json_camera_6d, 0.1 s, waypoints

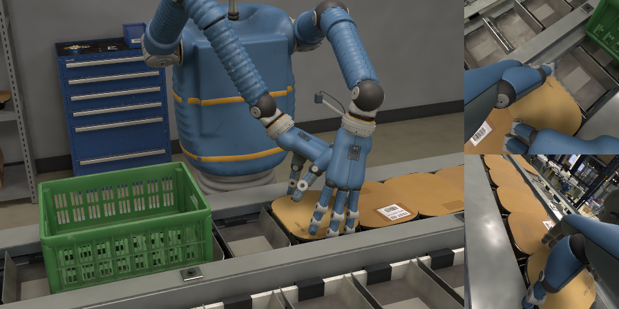R 266 112 1746, 13 93 34, 88 4 -47, 153, tips 29 -16 197, 37 162 200, 7 163 200, -22 164 194. L 243 104 1631, -30 52 80, 3 -84 55, 62, tips 113 -139 138, 56 -214 170, 10 -240 168, -38 -226 161. Camera 876, -3 -92 -39
{"right": {"position": [0.266, 0.112, 1.746], "rotation": [0.451, -0.361, 0.816, 0.882, 0.043, -0.469], "gripper": 0.153, "thumb": [0.029, -0.016, 0.197], "index": [0.037, 0.162, 0.200], "middle": [0.007, 0.163, 0.200], "ring": [-0.022, 0.164, 0.194]}, "left": {"position": [0.243, 0.104, 1.631], "rotation": [-0.954, -0.185, -0.235, 0.027, -0.837, 0.547], "gripper": 0.062, "thumb": [0.113, -0.139, 0.138], "index": [0.056, -0.214, 0.170], "middle": [0.010, -0.240, 0.168], "ring": [-0.038, -0.226, 0.161]}}

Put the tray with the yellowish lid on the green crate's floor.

{"right": {"position": [0.267, 0.118, 1.741], "rotation": [0.423, -0.359, 0.832, 0.893, 0.011, -0.449], "gripper": 0.139, "thumb": [0.024, -0.011, 0.198], "index": [0.037, 0.163, 0.200], "middle": [0.007, 0.162, 0.200], "ring": [-0.022, 0.163, 0.194]}, "left": {"position": [0.240, 0.103, 1.639], "rotation": [-0.950, -0.187, -0.250, 0.034, -0.858, 0.513], "gripper": 0.061, "thumb": [0.113, -0.140, 0.138], "index": [0.057, -0.218, 0.165], "middle": [0.010, -0.238, 0.170], "ring": [-0.037, -0.225, 0.162]}}
